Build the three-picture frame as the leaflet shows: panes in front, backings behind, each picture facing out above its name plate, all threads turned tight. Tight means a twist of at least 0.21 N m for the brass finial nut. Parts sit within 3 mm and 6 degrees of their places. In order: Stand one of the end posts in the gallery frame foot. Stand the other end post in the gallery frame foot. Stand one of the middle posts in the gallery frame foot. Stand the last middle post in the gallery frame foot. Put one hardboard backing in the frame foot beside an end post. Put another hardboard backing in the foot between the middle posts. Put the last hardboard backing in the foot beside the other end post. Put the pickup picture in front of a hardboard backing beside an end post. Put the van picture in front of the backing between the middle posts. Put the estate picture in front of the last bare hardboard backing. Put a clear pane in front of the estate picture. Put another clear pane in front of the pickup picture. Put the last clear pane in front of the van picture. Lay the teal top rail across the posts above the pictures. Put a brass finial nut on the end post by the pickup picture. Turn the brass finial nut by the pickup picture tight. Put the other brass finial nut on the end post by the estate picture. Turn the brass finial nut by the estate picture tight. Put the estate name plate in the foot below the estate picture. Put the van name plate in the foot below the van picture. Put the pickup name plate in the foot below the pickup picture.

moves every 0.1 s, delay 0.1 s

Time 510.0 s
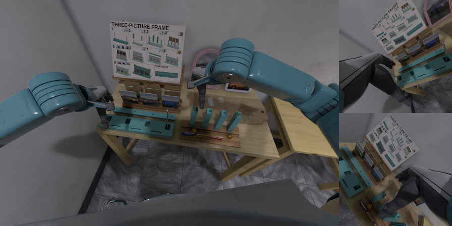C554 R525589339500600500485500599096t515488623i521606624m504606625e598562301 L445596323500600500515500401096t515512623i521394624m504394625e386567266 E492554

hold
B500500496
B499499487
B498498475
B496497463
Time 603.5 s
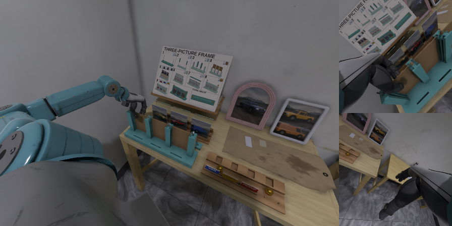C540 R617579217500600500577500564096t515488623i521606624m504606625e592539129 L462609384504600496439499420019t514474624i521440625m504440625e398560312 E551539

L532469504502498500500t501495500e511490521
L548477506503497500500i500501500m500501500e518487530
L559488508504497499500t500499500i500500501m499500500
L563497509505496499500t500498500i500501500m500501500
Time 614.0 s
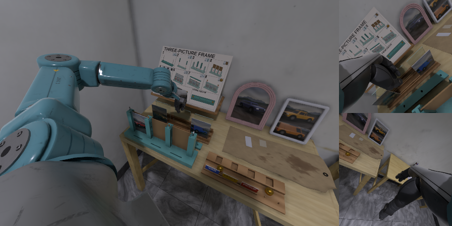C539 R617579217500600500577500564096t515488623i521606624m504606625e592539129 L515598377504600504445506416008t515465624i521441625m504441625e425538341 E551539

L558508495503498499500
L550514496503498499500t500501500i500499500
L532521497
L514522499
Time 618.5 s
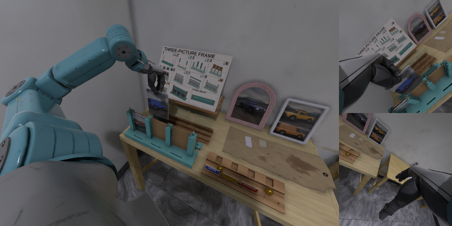C539 R617579217500600500577500564096t515488623i521606624m504606625e592539129 L487569368504600500445502416000t517458623i522445624m505446622e408550327 E551539

hold
hold
L500511500500501500500
L500521500500502499500
L499521500
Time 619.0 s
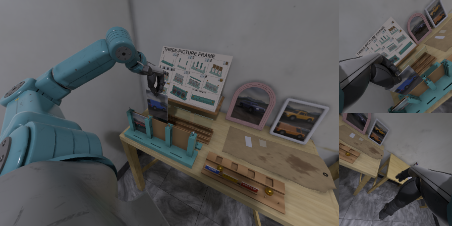C539 R617579217500600500577500564096t515488623i521606624m504606625e592539129 L487571368504600500445502417000t517458623i522445624m505446622e407551327 E551539

L499514501
L500511500
L500510500
L500507500
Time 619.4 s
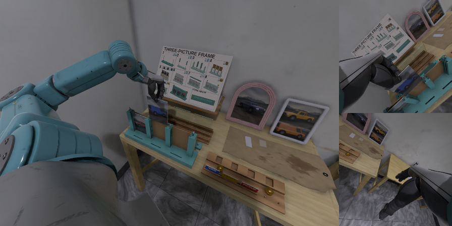C539 R617579217500600500577500564096t515488623i521606624m504606625e592539129 L487578368505600500444502417000t517458623i522445624m505446622e405553324 E551539

hold
L500500500
hold
hold
L500514500e499506497
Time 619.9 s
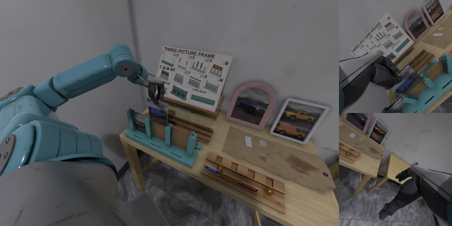C539 R617579217500600500577500564096t515488623i521606624m504606625e592539129 L486579368505600500444502417000t517458623i522445624m505446622e405553323 E551539

L500530500e496509493
L500543499500501500500e495508491
L500548499e495504492
L499543499501501501500e496499495
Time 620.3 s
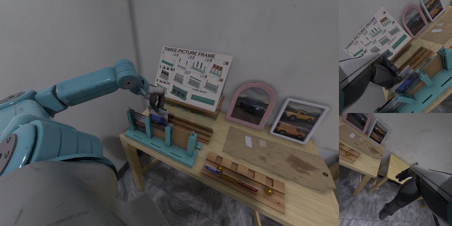C540 R617579217500600500577500564096t515488623i521606624m504606625e592539129 L487593368504600500443502418000t517458623i522445624m505446622e404556321 E551539

L499533500e498494499
L500522500e499493501
L500515500e499494501
L500508499
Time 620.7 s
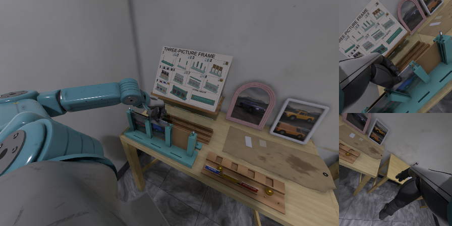C540 R617579217500600500577500564096t515488623i521606624m504606625e592539129 L486605368503600500443502418000t517458623i522445624m505446622e402554320 E551539

hold
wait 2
Lt499506500i500496500m500495501
Lt500505500i499496500m500495500
Lt500505500i499496500m501496500
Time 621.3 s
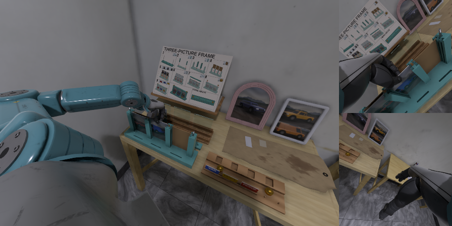C540 R617579217500600500577500564096t515488623i521606624m504606625e592539129 L486607367504600501443502418000t517459623i522444624m505446622e402554321 E551539

Lt499508500i500496500m501495501
Lt498510501i500498500m500497502
Lt497512502i500500501m499499502
Li500503500m499502501
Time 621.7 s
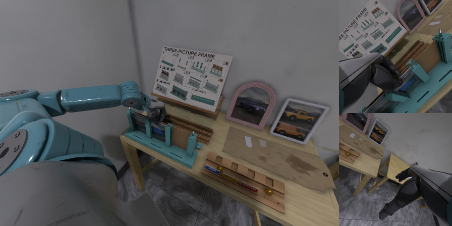C539 R617579217500600500577500564096t515488623i521606624m504606625e592539129 L486607367504600501443502418013t516468623i522439624m506440623e402554321 E551539

Lt498506501m499501501
Li500501500m499500501
Li500500501
Lm499500502
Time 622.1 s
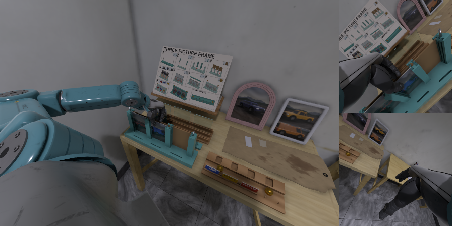C539 R617579217500600500577500564096t515488623i521606624m504606625e592539129 L486607367504600501443502418021t513477624i522441625m504440625e402554321 E551539

Li500500501
Li500499501
L500495503t502492500i500498500m500498500
L500484506
L499477518501499500500
L498480536502498499500i499501500
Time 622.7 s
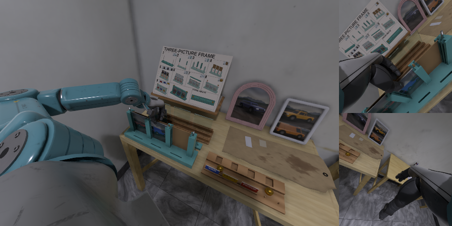C540 R617579217500600500577500564096t515488623i521606624m504606625e592539129 L486604369504600501443502418016t515472624i522440625m504440625e403553321 E551539

L498488552503498499500t501495498i499504499m501502499
L498495560504497499500t500498500i499500500m501500500
L497503558504497499500t500494498i500502499m500502499
L497512552504497499500t500491498i500503499m500502499
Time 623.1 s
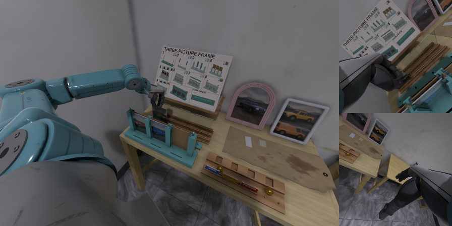C540 R617579217500600500577500564096t515488623i521606624m504606625e592539129 L486598388505600504446506416010t516467623i521442625m504441625e408548327 E551539

L498519539504498500500t501490497i500505498m500503499
L499524522t501494498i500503499
L499520508t499507503i501495502m500497501
L499510502t499509503
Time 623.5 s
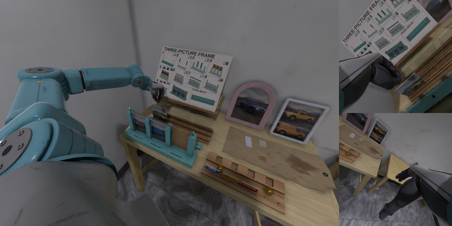C540 R617579217500600500577500564096t515488623i521606624m504606625e592539129 L485605404505600508448509415000t516458621i521445623m504443624e415544334 E551539

Li500495502
hold
hold
L499511498
